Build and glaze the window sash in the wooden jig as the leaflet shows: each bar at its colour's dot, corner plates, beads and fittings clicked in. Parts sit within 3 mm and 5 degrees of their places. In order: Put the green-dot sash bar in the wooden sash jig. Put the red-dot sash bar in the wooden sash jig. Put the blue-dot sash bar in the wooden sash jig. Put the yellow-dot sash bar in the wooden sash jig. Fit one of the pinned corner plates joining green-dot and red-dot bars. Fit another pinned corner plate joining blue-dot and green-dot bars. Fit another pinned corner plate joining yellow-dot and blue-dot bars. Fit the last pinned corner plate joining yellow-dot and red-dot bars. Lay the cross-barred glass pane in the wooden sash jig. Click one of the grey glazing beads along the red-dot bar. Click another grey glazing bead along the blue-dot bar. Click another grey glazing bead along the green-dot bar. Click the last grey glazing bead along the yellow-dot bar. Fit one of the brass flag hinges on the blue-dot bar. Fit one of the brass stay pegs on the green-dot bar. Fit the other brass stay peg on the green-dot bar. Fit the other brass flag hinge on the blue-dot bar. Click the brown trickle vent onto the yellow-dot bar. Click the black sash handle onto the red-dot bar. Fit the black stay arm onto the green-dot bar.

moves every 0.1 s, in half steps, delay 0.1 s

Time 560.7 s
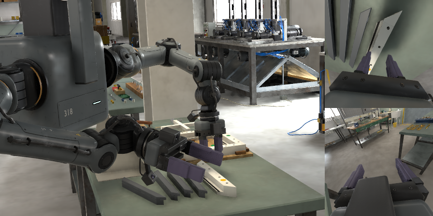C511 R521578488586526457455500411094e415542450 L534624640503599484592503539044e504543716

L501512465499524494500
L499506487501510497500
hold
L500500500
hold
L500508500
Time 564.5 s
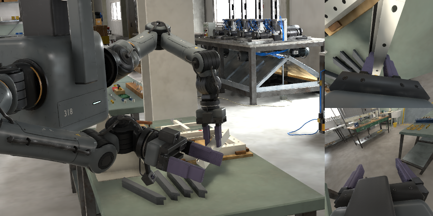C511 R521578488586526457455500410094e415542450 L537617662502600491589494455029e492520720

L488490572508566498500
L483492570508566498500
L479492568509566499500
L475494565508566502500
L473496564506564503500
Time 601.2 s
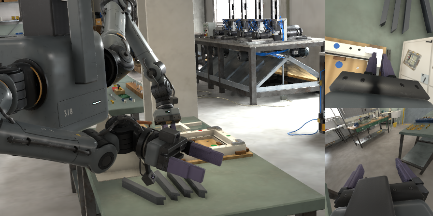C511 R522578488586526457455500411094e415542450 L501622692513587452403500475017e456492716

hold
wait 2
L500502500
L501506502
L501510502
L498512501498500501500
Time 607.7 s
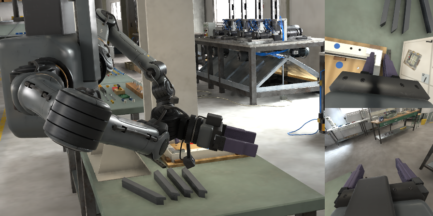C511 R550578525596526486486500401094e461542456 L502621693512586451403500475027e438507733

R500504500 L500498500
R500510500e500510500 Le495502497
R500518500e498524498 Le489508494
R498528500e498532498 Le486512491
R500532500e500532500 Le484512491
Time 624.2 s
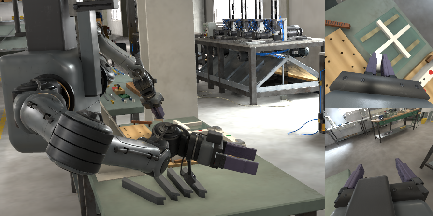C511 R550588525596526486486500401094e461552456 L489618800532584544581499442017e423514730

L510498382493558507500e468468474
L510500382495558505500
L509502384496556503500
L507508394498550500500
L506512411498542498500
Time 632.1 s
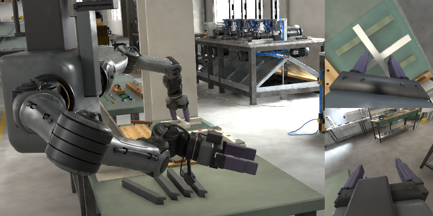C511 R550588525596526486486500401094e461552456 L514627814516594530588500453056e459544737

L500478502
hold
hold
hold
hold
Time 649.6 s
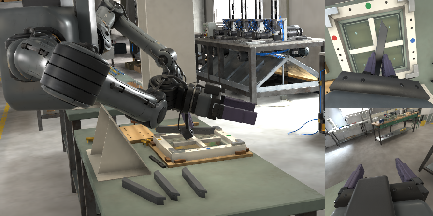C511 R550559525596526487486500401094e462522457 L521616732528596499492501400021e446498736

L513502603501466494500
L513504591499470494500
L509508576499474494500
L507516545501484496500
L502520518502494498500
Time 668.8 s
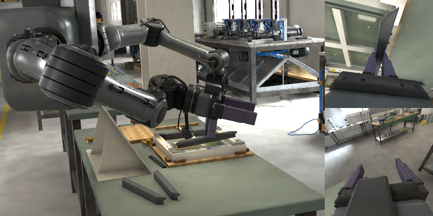C511 R550559525596526486486500401094e462523456 L537620704484598495526499403021e486518725

hold
L500502500
L498506502500500502500
L498510502500498502500
L498512502498498502500
L498512502498498502500
L500510500
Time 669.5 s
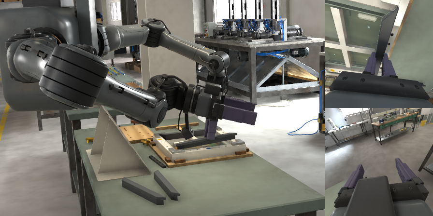C511 R550559525596526486486500401094e462523456 L537622704482598494527499404021e487519725

L500510498
L500512500
L500512500
L500510500
L502510500
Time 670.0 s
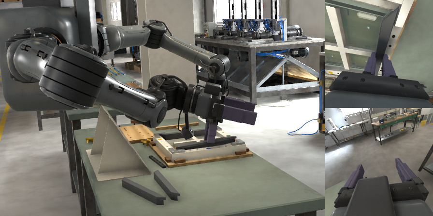C511 R550559525596526486486500401094e462523456 L537625704482598494527499404021e488520724

L500512498
L500512498
L500512498
L498514498
L494514501
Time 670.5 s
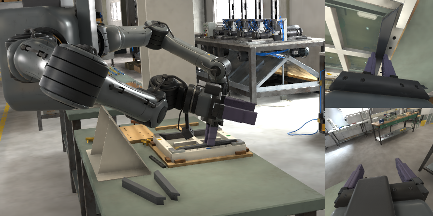C511 R550559525596526486486500401094e462523456 L537628704480598494527499404021e490521723

L492516502
L490520502
L488524502
L484526503
L482530504
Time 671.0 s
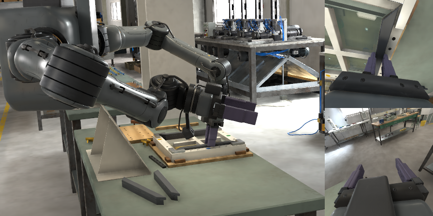C511 R550559526596526486486500401094e462523456 L537628704481598493527499404021e489521723

L480534504
L495502497500500500500
L496502499
hold
hold
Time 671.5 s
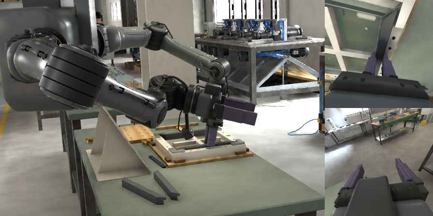C511 R550559525596526486486500401094e462523456 L537628704482598493526498404021e489521724

hold
L498502500
L498502502502500502510
L498502502502500502509
hold
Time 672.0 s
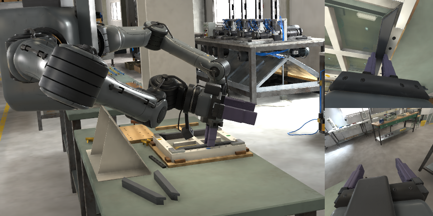C511 R550559525596526486486500401094e462523456 L537628704482598494527499404021e489521723

L498502500
hold
L500496500
L500490500
L500488500
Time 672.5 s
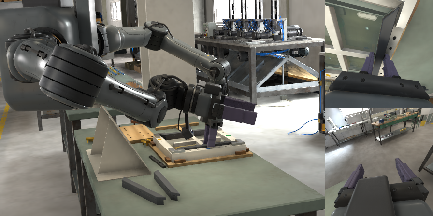C511 R550559525596526486486500401094e462523456 L536628704481598494527499404030e489521724

L500488500
L500488500
L500490500
L494494499
L489496498
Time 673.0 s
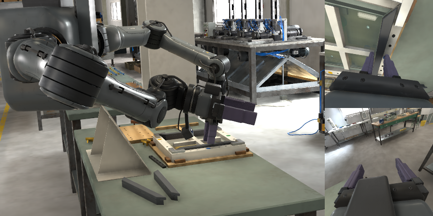C511 R550559525596526486486500401094e462523456 L536625704482598494527499404030e488520724

L489498498
L489498498
L489498498
L489498498
L489500498
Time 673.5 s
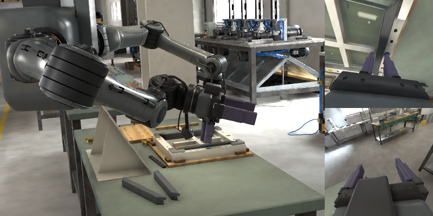C511 R550559525596526486486500401094e462523456 L533624704481598494527499404030e485520726

L489500498
L487500498
L492500500
hold
L500500498500500500470
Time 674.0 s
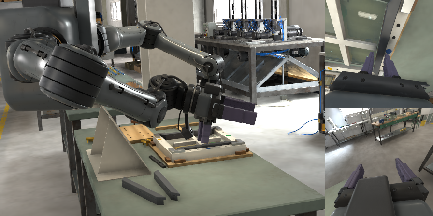C511 R550559525596526486486500401094e462523456 L531624703481598494527499404030e483520727

hold
hold
hold
hold
hold
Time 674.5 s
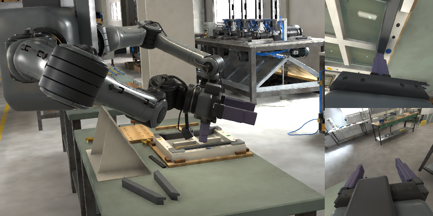C511 R550559525596526486486500401094e462523456 L531624703481598494527499404000e483520727

hold
L500504500
L500508500
L498510500
L498512500
L496512501
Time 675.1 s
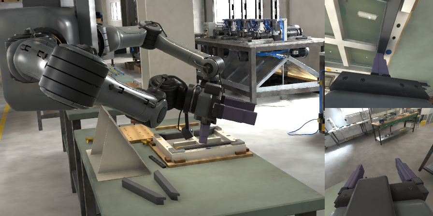C511 R550559525596526486486500401094e462523456 L530626703481598494527499404000e483521727

L494512501
L492516502
L490520502
L488524502
L486528503
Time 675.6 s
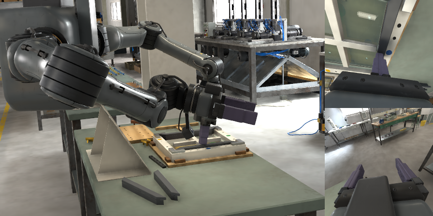C511 R550559526596526486486500401094e462523456 L530626703482598494527499404000e483521727

L497502496500500500500
L498502498500500502500
hold
hold
hold
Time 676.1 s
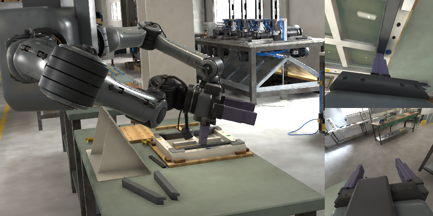C511 R550559525596526486486500401094e462523456 L530626703482598494526499404000e483521727

hold
L498478500
L494456489500506500536
L482460453497526495500
L465480417494546491500
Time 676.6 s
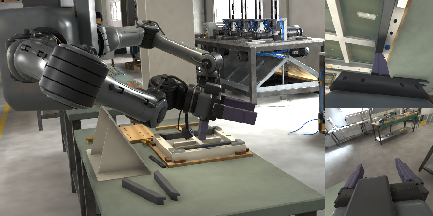C511 R550559526596526487486500401094e462523456 L528620699483598494518497402000e480519729

L455494401494556491500
L455498401494556491500e513494493
Re500498500 L457500401494556493500
L457502401494556493500
L457506399494556493500
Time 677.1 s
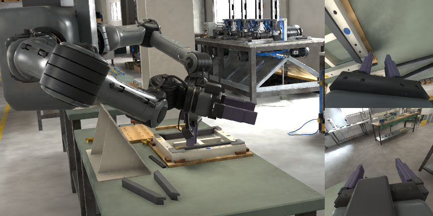C511 R550559525596526486486500401094e462522456 L517619674488599497470494405036e482519728

L457508401496556491500e557498462
L457508401496556493500e569498449
L457510401496556493500e575504436
L457512401498554492500
L456514403499554494500
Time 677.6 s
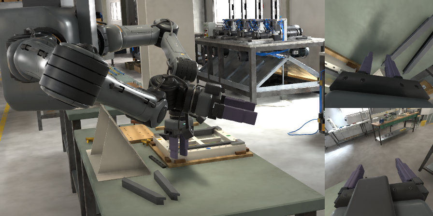C511 R550559525596526486486500401094e462523456 L504622644496600499422496438036e504520710

L459516408499552494500
L465516419501546494500
L473516440501534496500
L484514460500522498500
L492508483e511502473
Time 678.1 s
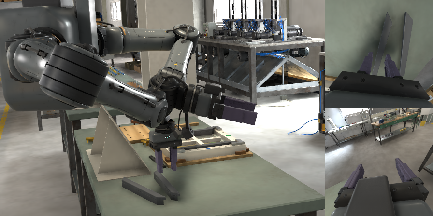C511 R550559525596526486486500401094e462523456 L495626625500600500405500470036e517525689

L497502496
L500498500500500500500
hold
L500504500
L500520502
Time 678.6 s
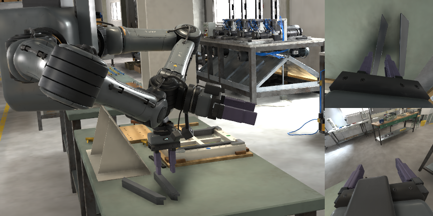C511 R550559525596526486486500401094e462523456 L495626624500600500404500472036e519525685

L501536504
L498540502
L498534500
L500526500
L500516500
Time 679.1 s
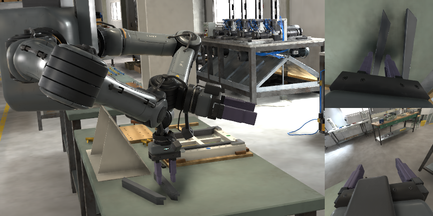C511 R550559525596526486486500401094e462523456 L495635625500600501404500472036e518531685

L500508500
hold
hold
L500500500498500500464
hold
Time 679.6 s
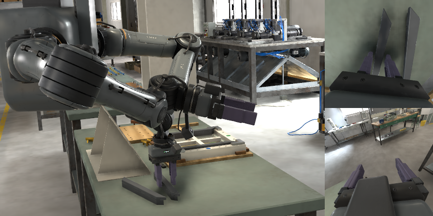C511 R550559525596526486486500401094e462523456 L495637625500600500404500472036e518532686

hold
hold
hold
hold
L500494500
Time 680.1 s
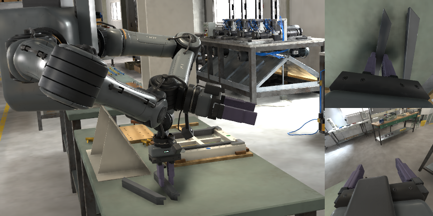C511 R550559525596526486486500401094e462523456 L495637625500600500404500472021e518532686

L500472500
L500450502
L502448502
L502460500
L500478498
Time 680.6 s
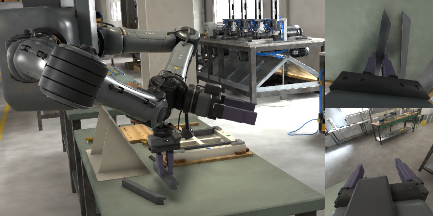C511 R550559525596526487486500401094e462523456 L495627625500600499404500472021e518527687

hold
hold
hold
L515488525
L529478553
L540474577e451464590
